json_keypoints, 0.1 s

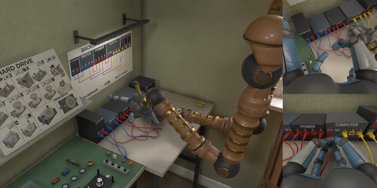R 772 -116 53, 98 -1 -21, -15 -71 -69, 0, tips 0 -8 179, 10 0 179, 0 11 180, -10 0 180. L 665 145 223, 65 -36 -67, 8 -85 52, 25, tips 0 22 163, 145 0 158, 0 -22 163, -145 0 159. Base. Camera -12 1165 1011, 45 -74 -49, -85 -52 0
{"right": {"points": [654.2, -115.1, 78.2, 773.1, -109.3, 60.2, 770.0, -123.6, 46.4], "thumb": [0.0, -8.4, 179.4], "index": [10.1, 0.1, 179.2], "middle": [0.1, 11.3, 180.3], "ring": [-9.7, -0.4, 179.9]}, "left": {"points": [586.6, 187.3, 303.8, 666.5, 125.4, 235.3, 663.1, 163.6, 211.7], "thumb": [0.0, 22.3, 162.7], "index": [145.5, 0.0, 158.1], "middle": [0.2, -22.4, 162.6], "ring": [-144.9, -0.1, 158.6]}, "base": [0.0, 0.0, 0.000]}

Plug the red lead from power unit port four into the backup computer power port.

{"right": {"points": [657.2, -115.7, 79.5, 776.1, -109.9, 61.3, 773.0, -124.1, 47.5], "thumb": [0.0, 11.3, 167.2], "index": [-17.8, 0.0, 160.3], "middle": [0.2, -18.8, 160.2], "ring": [19.2, -0.3, 159.9]}, "left": {"points": [586.6, 187.1, 303.9, 666.6, 125.0, 235.5, 663.2, 163.5, 211.7], "index": [145.3, 0.0, 158.4], "middle": [0.2, -22.9, 163.1], "ring": [-147.1, -0.3, 156.5]}, "base": [0.1, 0.0, 0.000]}
